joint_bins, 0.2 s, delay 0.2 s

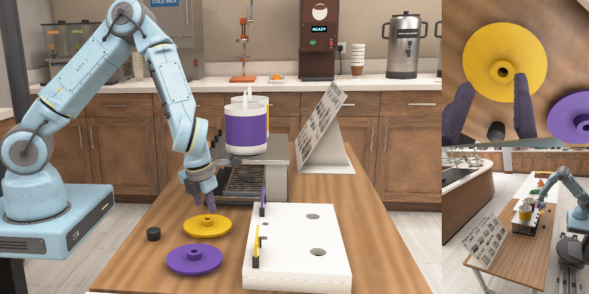R joints -23 39 -39 121 56 46 54, 522 -14 68, 17 19 -97, 74 -68 0, 47. Torso joints 477. Base. Camera 693 -954 477, -14 95 -26, 99 14 -3

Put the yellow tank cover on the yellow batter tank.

130 133 133 130 142 121 119 168 128 128 128 128
